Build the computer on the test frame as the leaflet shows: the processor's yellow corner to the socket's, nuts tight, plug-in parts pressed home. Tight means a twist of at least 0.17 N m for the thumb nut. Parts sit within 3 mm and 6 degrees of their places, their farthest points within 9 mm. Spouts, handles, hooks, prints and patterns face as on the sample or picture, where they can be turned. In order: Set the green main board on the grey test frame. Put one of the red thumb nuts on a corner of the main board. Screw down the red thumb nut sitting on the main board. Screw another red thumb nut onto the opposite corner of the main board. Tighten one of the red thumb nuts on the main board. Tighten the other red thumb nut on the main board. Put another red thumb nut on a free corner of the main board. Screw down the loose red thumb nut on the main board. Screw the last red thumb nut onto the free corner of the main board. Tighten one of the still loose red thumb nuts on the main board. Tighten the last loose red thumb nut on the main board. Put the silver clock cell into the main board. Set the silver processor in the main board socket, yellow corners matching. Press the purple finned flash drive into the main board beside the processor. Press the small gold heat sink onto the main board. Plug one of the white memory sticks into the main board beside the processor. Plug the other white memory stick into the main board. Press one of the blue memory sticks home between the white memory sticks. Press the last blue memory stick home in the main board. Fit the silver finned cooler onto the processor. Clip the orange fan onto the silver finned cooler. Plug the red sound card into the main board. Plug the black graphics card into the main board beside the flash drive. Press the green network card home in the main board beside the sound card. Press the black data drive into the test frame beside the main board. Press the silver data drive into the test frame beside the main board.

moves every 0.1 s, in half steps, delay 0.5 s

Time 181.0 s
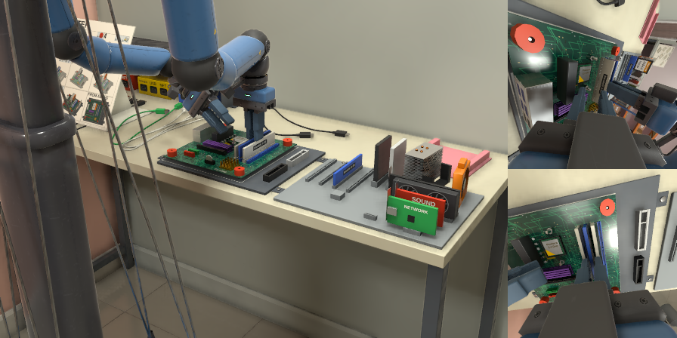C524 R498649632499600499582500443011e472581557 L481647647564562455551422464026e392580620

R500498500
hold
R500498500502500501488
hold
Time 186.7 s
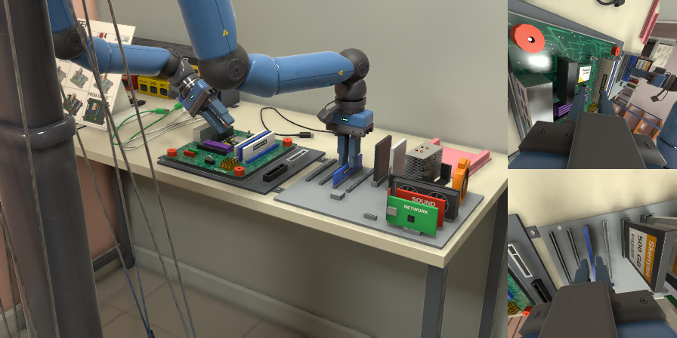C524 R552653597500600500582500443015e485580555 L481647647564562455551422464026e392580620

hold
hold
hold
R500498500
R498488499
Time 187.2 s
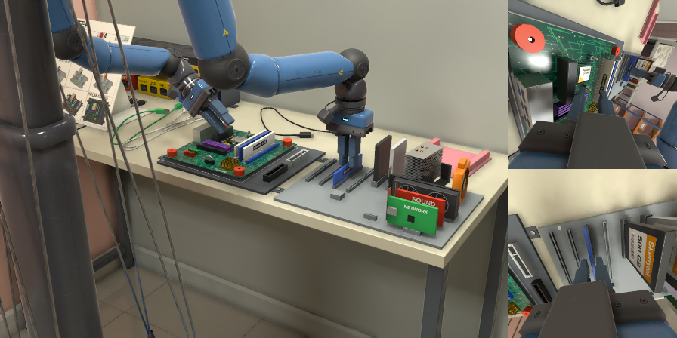C524 R552653597500600500582500443005e485580555 L481647647564562455551422464026e392580620

R498474499
R500460500
R500450500
R500458500
R500472500
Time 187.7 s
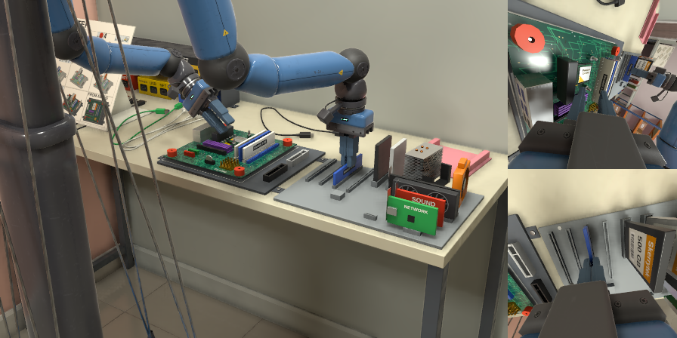C524 R552652597500600500582500443004e485580555 L481647647564562455551422464026e392580620

R500486500
R500494500
hold
hold
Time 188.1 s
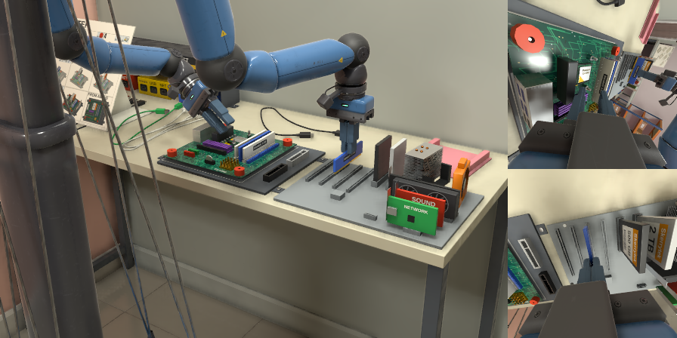C524 R552642597500600501582500443004e484580554 L481647647564562455551422464026e392580620

R497486501
R490476506
R470480520
R445492535
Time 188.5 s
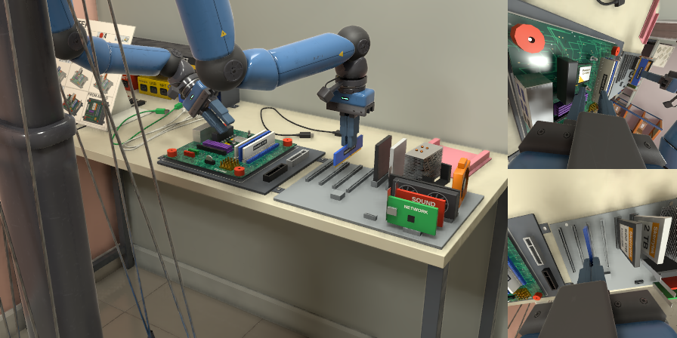C524 R552641597500600500582500443004e484580554 L481647647564562455551422464026e392580620

R424502548
R410506557
R405508561499500502500
R404508562
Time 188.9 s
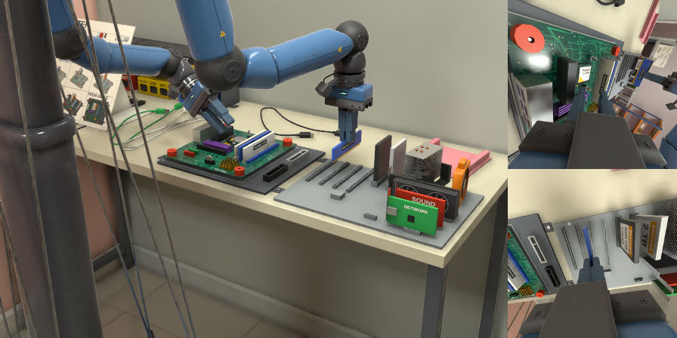C524 R549637599500600500582500443004e482580554 L481647647564562455551422464026e392580620

R404510562
R408510560
R416512553
R430518545
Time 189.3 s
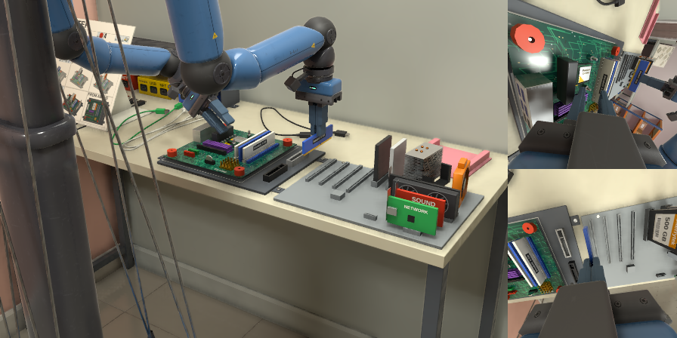C524 R530638611501600500582499443004e475581553 L481647647564562455551422464026e392580620

R455526530
R479532516
R493526505
R497512501
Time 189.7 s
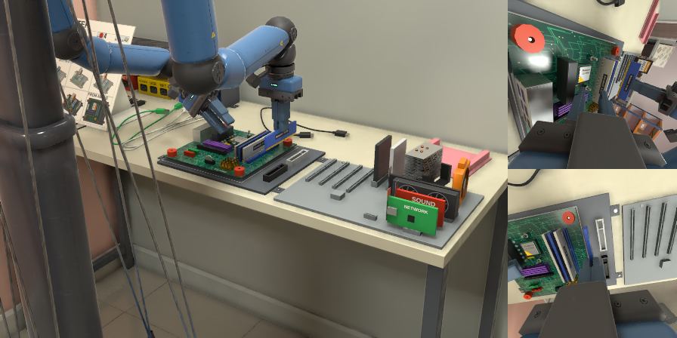C524 R509641624501600499582499443004e473581553 L481647647564562455551422464026e392580620

R500504500
hold
hold
hold
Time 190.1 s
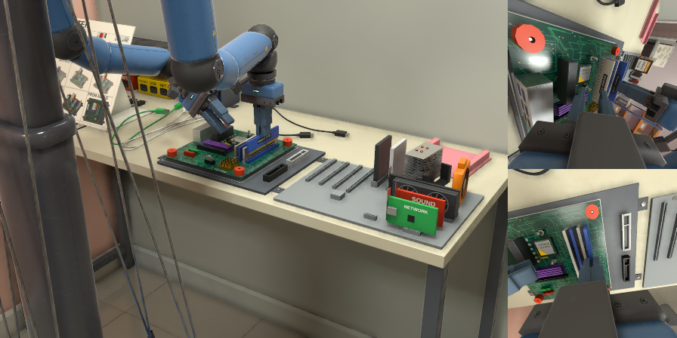C524 R503647628500600499582500442004e472581555 L481647647564562455551422464026e392580620

hold
R500502500
R500504500
R500506500
R500506500499500502500
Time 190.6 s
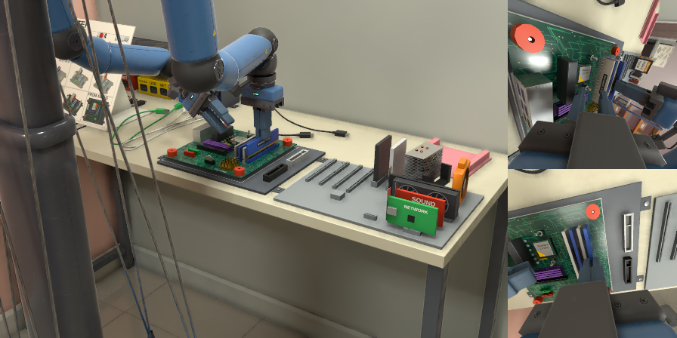C524 R503647629500600500582500443004e472581555 L481647647564562455551422464026e392580620

R500506500
R502506501499500502500
R502504504
R505504507
R505508507501500498500
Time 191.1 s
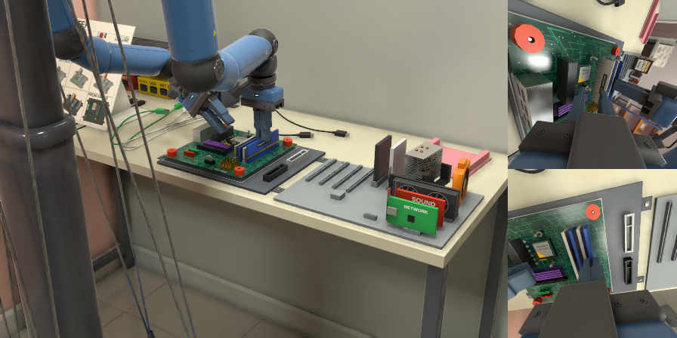C524 R503648629500600499582500443004e473581556 L481647647564562455551422464026e392580620

R504510505505500496500
R503514502507500495500
R502516501507500495500
R501510498
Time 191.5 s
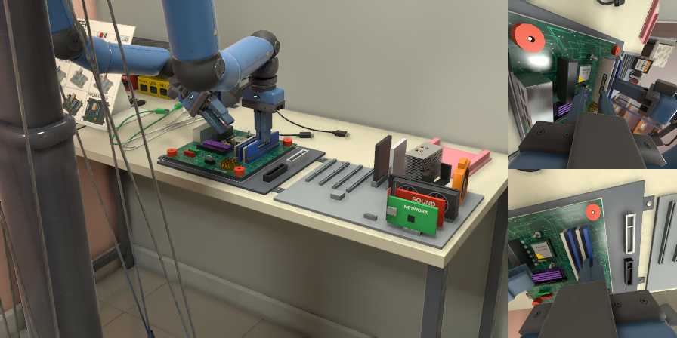C524 R503649629499600499582500443004e473581557 L481647647564562455551422464026e392580620

R501502498
hold
hold
hold
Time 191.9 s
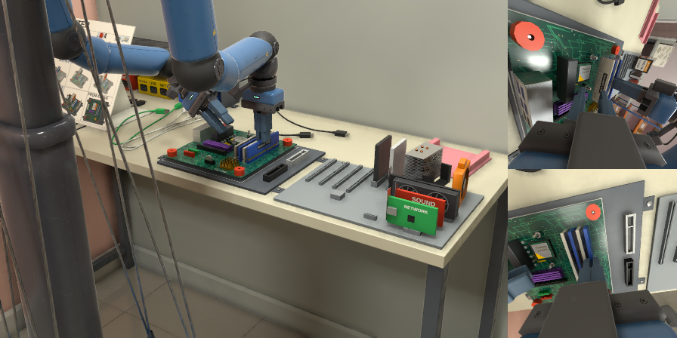C524 R503649629500600500582500443004e473581556 L480647647564562455551422464026e392580620

R498498499500500500500
hold
hold
hold
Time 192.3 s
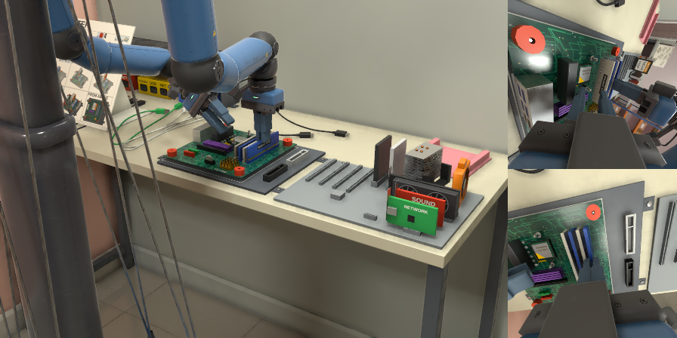C524 R503649629500600501582501443004e472581555 L481647647564562455551422464026e392580620

hold
hold
hold
hold
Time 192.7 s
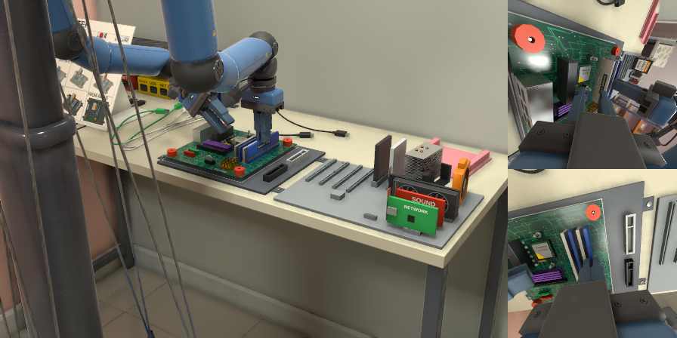C524 R503649629500600501582501443004e472581555 L481647647564562455551422464026e392580620

R498498499500500500510
R498498499500500500507
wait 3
R500500500
hold
R502496501501500498500
R502488501502500497500
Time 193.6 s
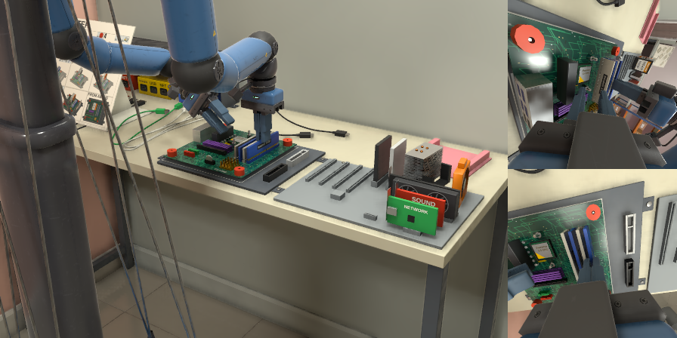C524 R503649629500600501582500443014e472581555 L481647647564562455551422464026e392580620

R501490498504500498500
hold
R500498500
hold
